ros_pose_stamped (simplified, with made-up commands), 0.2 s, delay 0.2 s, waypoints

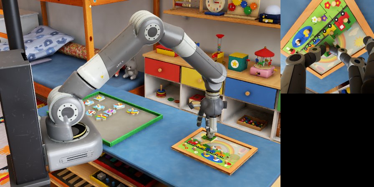R 679 14 88, 0 0 -100, 39 92 0, 6, tips 0 -15 175, 30 95 176, 0 14 177, -30 95 176. Base. Camera -130 -1078 845, 37 84 -39, 91 -40 -2
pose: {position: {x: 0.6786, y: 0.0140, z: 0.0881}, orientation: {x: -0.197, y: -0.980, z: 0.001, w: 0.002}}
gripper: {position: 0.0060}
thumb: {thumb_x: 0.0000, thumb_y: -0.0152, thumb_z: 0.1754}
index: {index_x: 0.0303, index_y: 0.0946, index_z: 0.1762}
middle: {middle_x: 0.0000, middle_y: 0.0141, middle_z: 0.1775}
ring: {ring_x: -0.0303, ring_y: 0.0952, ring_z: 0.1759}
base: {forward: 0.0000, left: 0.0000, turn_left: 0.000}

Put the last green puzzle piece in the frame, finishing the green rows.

pose: {position: {x: 0.7099, y: -0.0802, z: 0.0829}, orientation: {x: -0.209, y: -0.978, z: 0.000, w: 0.001}}
gripper: {position: 0.0000}
thumb: {thumb_x: 0.0000, thumb_y: -0.0048, thumb_z: 0.1714}
index: {index_x: 0.0303, index_y: 0.0944, index_z: 0.1763}
middle: {middle_x: 0.0000, middle_y: -0.0018, middle_z: 0.1703}
ring: {ring_x: -0.0303, ring_y: 0.0948, ring_z: 0.1760}
